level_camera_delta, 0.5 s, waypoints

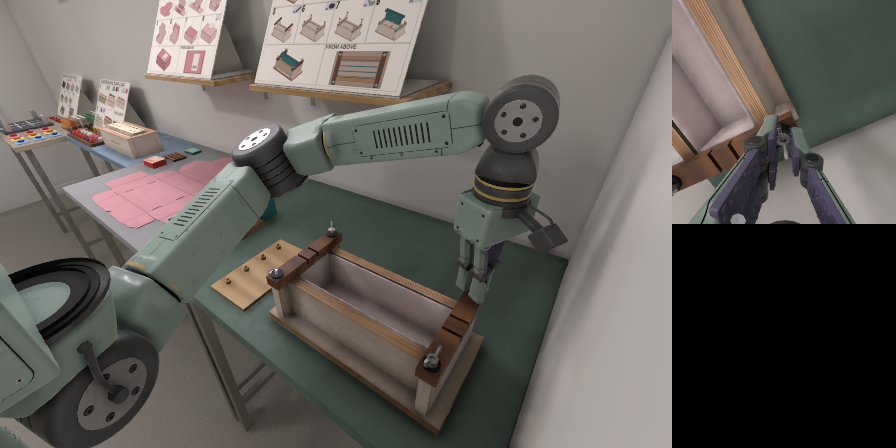R 192 339 349, -1 100 0, 91 0 41, 11. Base. Camera 478, -3 54 84, 100 5 0

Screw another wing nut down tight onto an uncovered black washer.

R500499499499635501489 B500500500
